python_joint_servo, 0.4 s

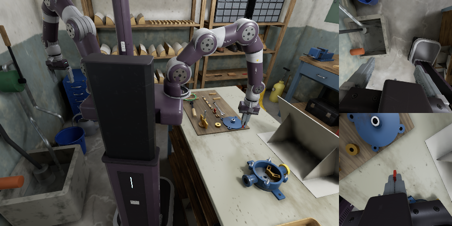R joints 81 40 24 97 2 19 -77, 122 -568 120, 1 0 -100, -11 -99 0, 5. L joints 60 15 23 105 0 37 -60, 238 498 263, 0 0 -100, 0 -100 0, 94. Torso joints 801. Base. Camera -704 -206 716, 82 6 -56, 8 -100 2
right.servo_j([1.416, 0.694, 0.412, 1.694, 0.031, 0.336, -1.339])
right.gripper.move(0.005)
left.servo_j([1.049, 0.267, 0.394, 1.832, 0.001, 0.650, -1.050])
left.gripper.move(0.094)
torso.move(0.801)
base.move(0.000, 0.000, 0.000)

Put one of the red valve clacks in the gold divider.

right.servo_j([1.702, 0.738, 0.366, 1.599, 0.003, 0.432, -1.383])
right.gripper.move(0.000)
left.servo_j([1.049, 0.267, 0.394, 1.833, 0.000, 0.649, -1.048])
